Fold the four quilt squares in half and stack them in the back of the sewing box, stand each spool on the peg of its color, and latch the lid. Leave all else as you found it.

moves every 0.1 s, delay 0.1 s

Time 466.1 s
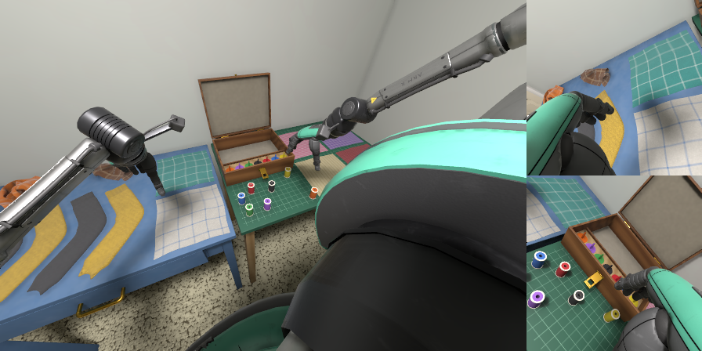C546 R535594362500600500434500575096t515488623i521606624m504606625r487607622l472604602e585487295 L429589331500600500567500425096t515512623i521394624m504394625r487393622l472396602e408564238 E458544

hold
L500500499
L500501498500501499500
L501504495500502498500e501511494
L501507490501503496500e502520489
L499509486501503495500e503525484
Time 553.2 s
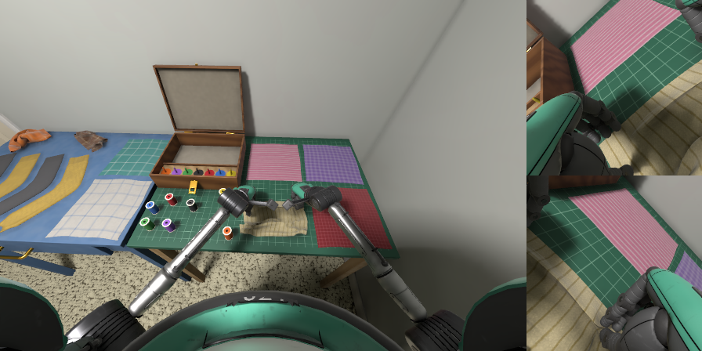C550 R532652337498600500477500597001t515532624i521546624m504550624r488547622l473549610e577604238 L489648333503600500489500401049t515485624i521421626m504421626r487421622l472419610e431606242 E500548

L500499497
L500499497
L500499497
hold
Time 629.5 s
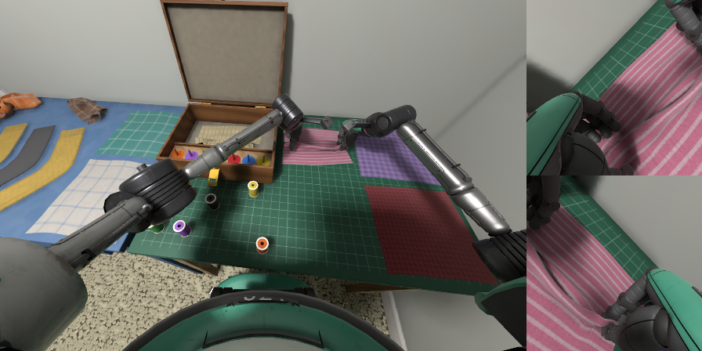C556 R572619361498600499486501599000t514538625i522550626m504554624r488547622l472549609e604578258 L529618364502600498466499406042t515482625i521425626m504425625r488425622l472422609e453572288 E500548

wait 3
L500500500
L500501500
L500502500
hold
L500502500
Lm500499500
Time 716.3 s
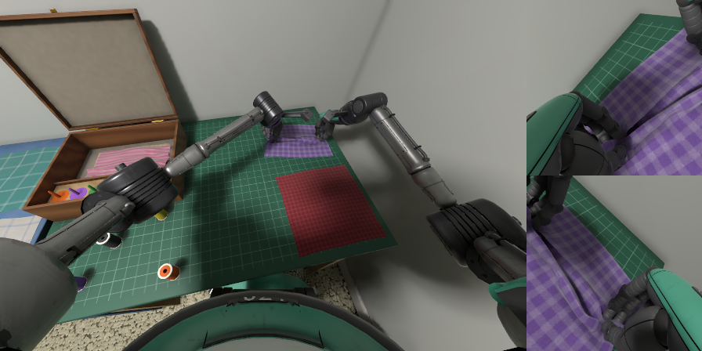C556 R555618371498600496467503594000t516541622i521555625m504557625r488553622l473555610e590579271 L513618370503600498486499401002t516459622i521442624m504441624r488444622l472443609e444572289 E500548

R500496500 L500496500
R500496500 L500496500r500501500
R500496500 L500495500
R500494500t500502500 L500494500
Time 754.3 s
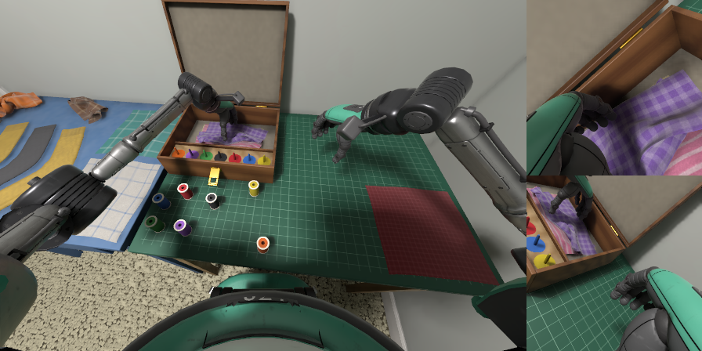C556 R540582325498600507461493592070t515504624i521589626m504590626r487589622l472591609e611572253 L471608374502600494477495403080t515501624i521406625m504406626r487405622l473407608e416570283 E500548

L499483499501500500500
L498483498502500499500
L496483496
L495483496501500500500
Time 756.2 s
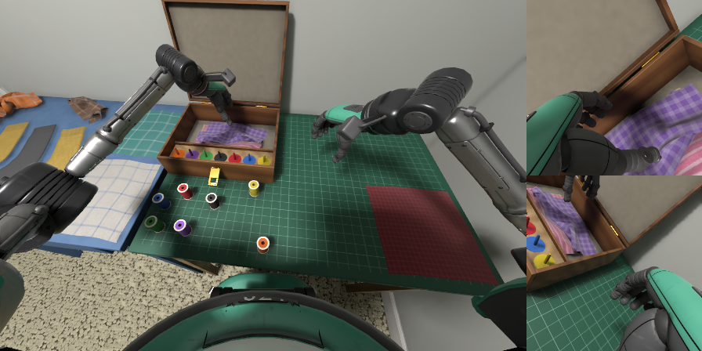C556 R540582325498600507461493592070t515504624i521589626m504590626r487589622l472591609e611572253 L467593371502600499477500403066t571454611i524373612m504373622r485383617l469398604e410568282 E500548

Lt482457472i502492493m500482486r498481485l493486487
Lt488483488i501495495m500497497r499496496l497494493
Lt494499502i496512511m500515511r500505504
Lt494515511i490543526m500556521r501534518l500508506
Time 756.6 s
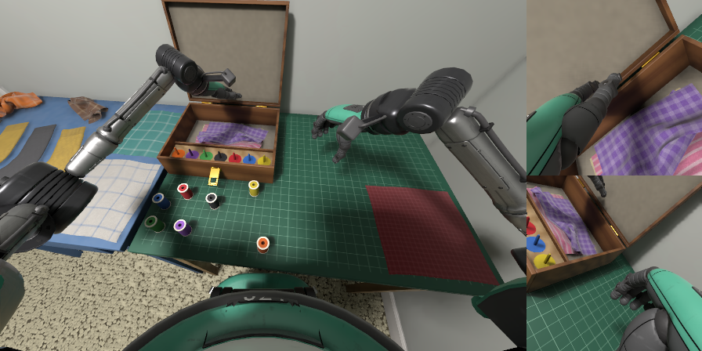C556 R540582325498600507461493592070t515504624i521589626m504590626r487589622l472591609e611572253 L467593371502600499477500403029t562399574i526359600m504351607r483359602l461381590e410568282 E500548

Lt486529513i492576526m501592496r505580506l506547515
Lt475541506i495573512m502585463r506588471l514576492
Lt470542495i500551499m502548450r505560448l514566464
Lt477530495i501521496r502521459l515530458
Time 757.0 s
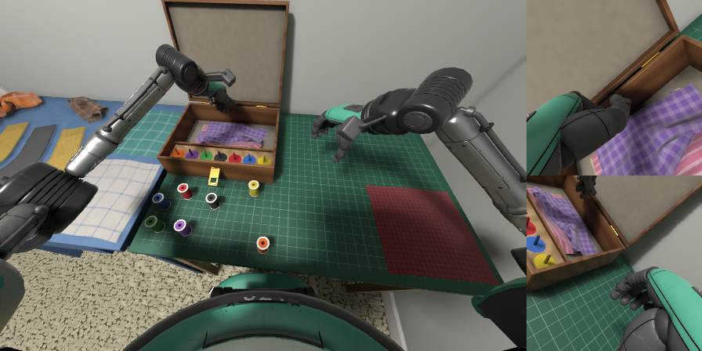C556 R540582325498600507461493592070t515504624i521589626m504590626r487589622l472591609e611572253 L467593371502600499477500403000t540432587i516438628m505451595r488451596l466449596e410568282 E500548

Lt486516497i501508498l505505478
Lt495504498i500504499r500500495l501500491
L499499500t498502499
L495499500501500499500t499501498i500501500
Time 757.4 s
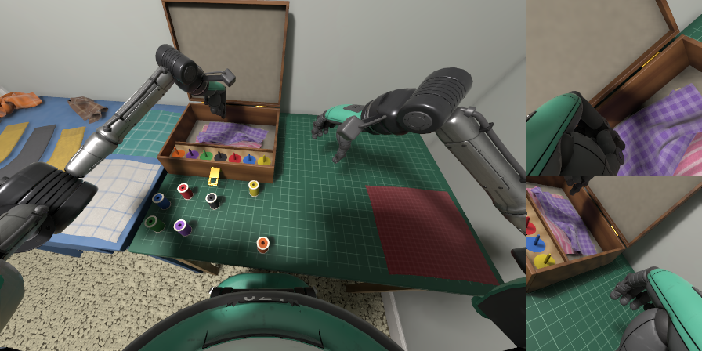C556 R540582325498600507461493592070t515504624i521589626m504590626r487589622l472591609e611572253 L467593371502600499477500403000t523455582i517451625m506457575r490460568l478462563e410568282 E500548

L491500501502500498500l500500499
L486501502503501497500t499500499
L483502504503501496500
L480503504504501495500
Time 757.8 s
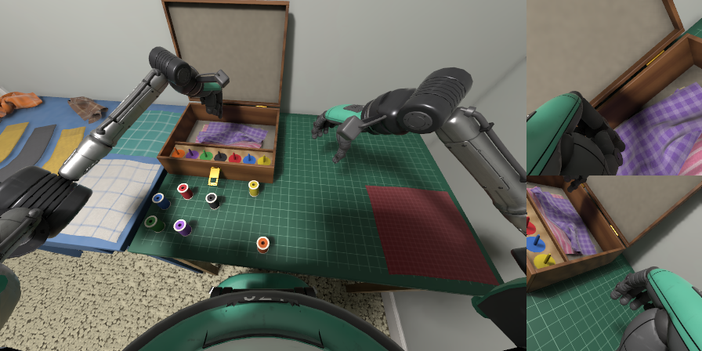C556 R539582325498600507461493592070t515504624i521589626m504590626r487589622l472591609e611572253 L463594372506600503477504403000t522456581i517452625m506457575r490459567l478461560e406568279 E500548

L479505504505502495500
L479506504505502494500
L480507505504501494500
L481508505504501495500
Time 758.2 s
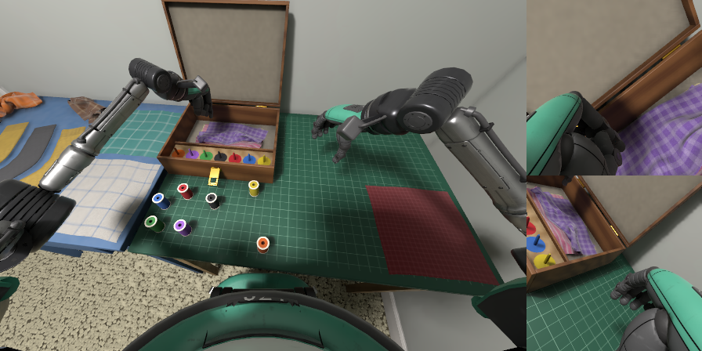C556 R540582325498600507461493592070t515504624i521589626m504590626r487589622l472591609e611572253 L455596374513599508475511404000t521456581i517452625m506457575r490459567l478461560e402570274 E500548

L482508504504501496500e490500489
L483510504504501496500
L485513504503501496500
L486515504503501497500
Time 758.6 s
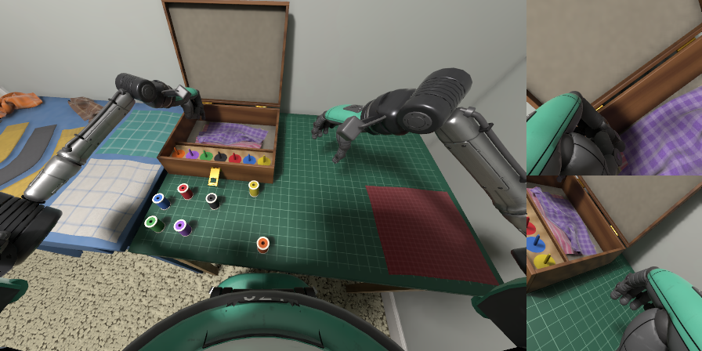C556 R540582325498600507461493592070t515504624i521589626m504590626r487589622l472591609e611572253 L447601376521597514474519405000t521456581i517452625m506457575r490459567l478461560e398571269 E500548

L486517503503500497500
L489516503502500497500
L491514502502500498500
L494511502
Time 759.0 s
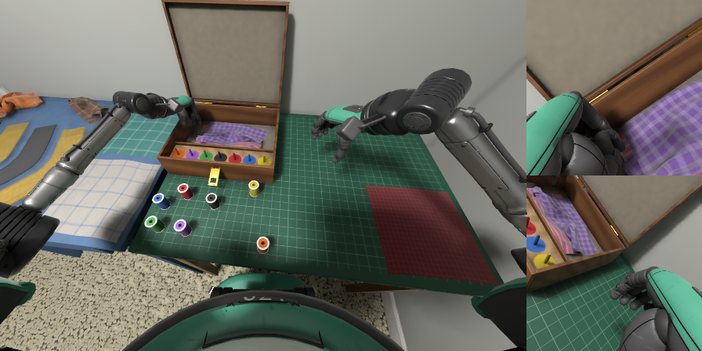C556 R540582325498600507461493592070t515504624i521589626m504590626r487589622l472591609e611572252 L442607378525595517475523406000t521456581i517452625m506457575r490459567l478461560e398573267 E500548

L496508501501500499500
hold
hold
hold
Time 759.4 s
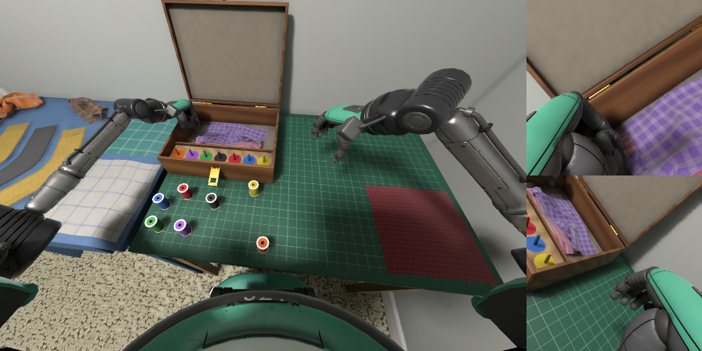C556 R539582325498600507461493592070t515504624i521589626m504590626r487589622l472591609e610572253 L440609379526595519475525407000t521456581i517452625m506457575r490459567l479461559e397574267 E500548

L500504500499500501500
L501503500499499503500l499500502
L503502499500499505500
L504500499500499507500l499500502
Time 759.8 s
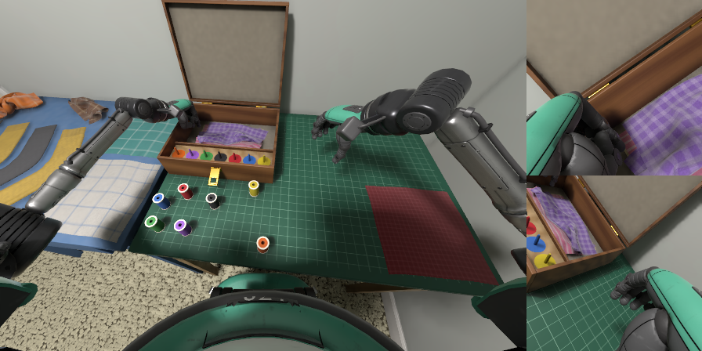C556 R540582325498600507461493592070t515504624i521589626m504590626r487589622l472591609e611572253 L441609379520596519474524406000t521456581i517452625m506457575r490459567l478461559e398573267 E500548

L505499499501498508500
L506498499501498510500
L504498499501498511500l500500499
L503498500501497511500
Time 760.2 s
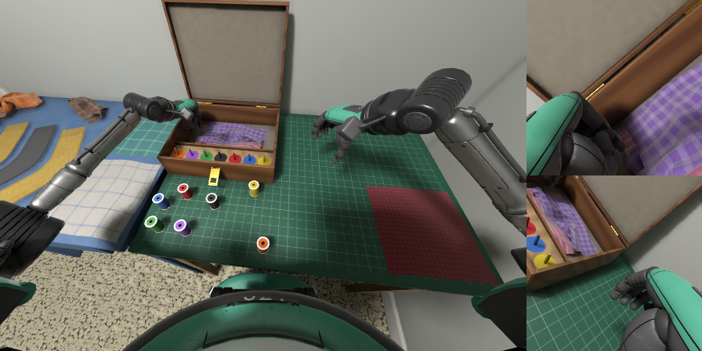C556 R539582325498600507461493592070t515504624i521589626m504590626r487589622l472591609e611572253 L442609378506598521474522406000t521456581i517452625m506457575r490459567l477461561e399573268 E500548

L502501500501497511500
L502503500501498511500
L502506499501498511500
L501508499501497511500
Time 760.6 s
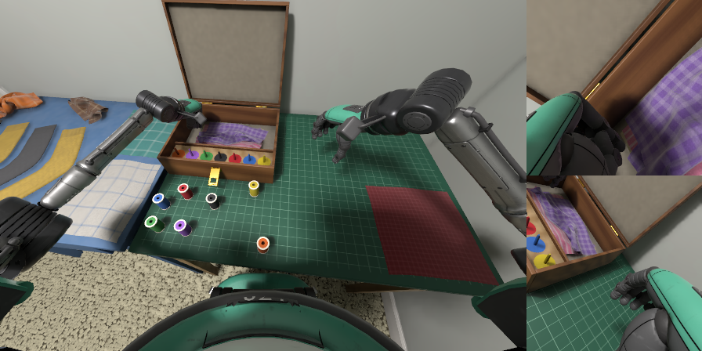C556 R540582325498600507461493592070t515504624i521589626m504590626r487589622l472591609e611572252 L442610378489597523474519405000t521456581i517452625m506457575r490459567l477461560e401574269 E500548

L500509499501497510500
L499509500501498509500
L499507500500499507500
L500505499500499505500
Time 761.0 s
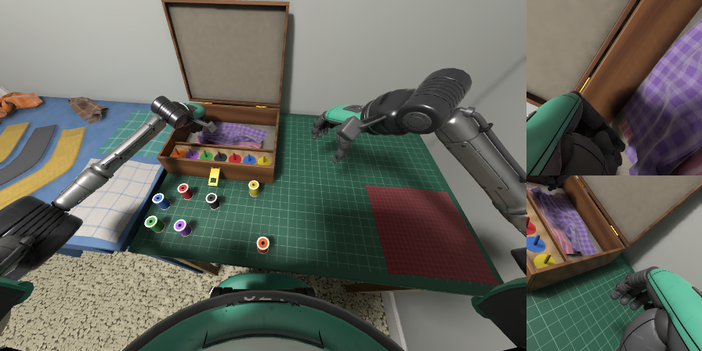C556 R540582325498600507461493592070t515504624i521589626m504590626r487589622l472591609e611572253 L442614378476594523475517405000t521456581i517452625m506457575r490459567l477461560e403575270 E500548

hold
hold
hold
L500501500
L500503500
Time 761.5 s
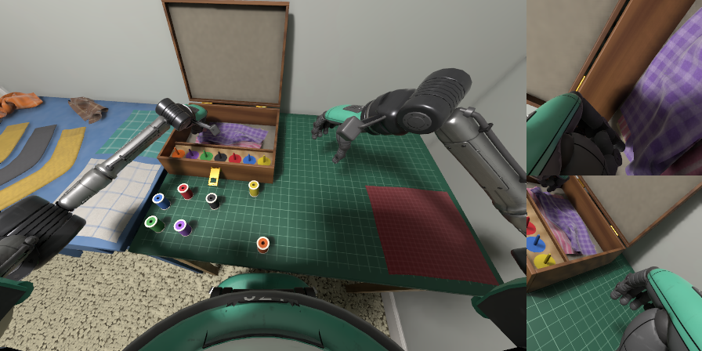C556 R540582325498600507461493592070t515504624i521589626m504590626r487589622l472591609e611572253 L442615378474594523475516405000t521456581i517452625m506457575r490459567l477461560e404576271 E500548

L501505500
L501505500
L501504500
hold
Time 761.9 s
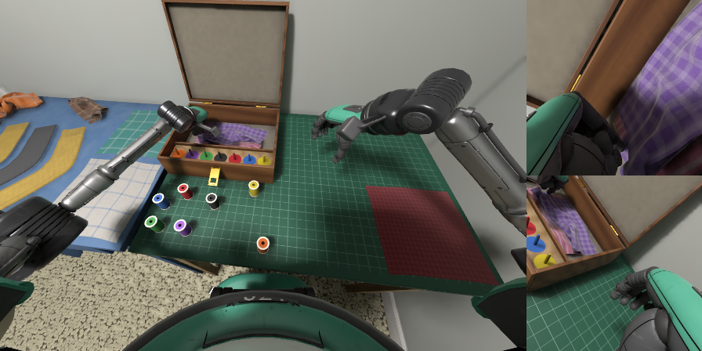C556 R540582325498600507461493592070t515504624i521589626m504590626r487589622l472591609e611572252 L442617378474594523475516405000t521456581i517452625m506457575r490459567l477461560e405577270 E500548

L500501499
hold
L500501500
hold
hold
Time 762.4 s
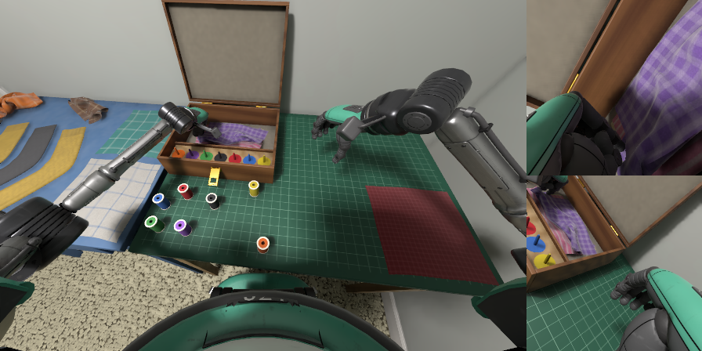C556 R540582325498600507461493592070t515504624i521589626m504590626r487589622l472591609e611572253 L442617378474594523475517405000t521456581i517452625m506457575r490459567l477461560e405577270 E500548

L500501500
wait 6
L500501501
L500500503
L500500505
L501501506
L501500506
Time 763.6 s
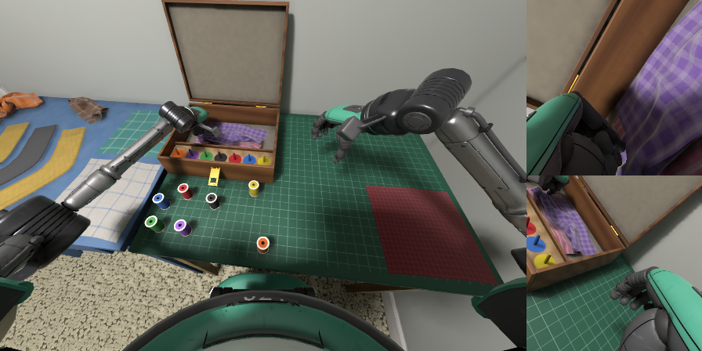C556 R540582325498600507461493592070t515504624i521589626m504590626r487589622l472591609e611572253 L442617380473594523475516405000t521456581i517453624m506457575r490459567l477461560e406576272 E500548

L500500506
L500500506
L501500506i499498500
L501500506
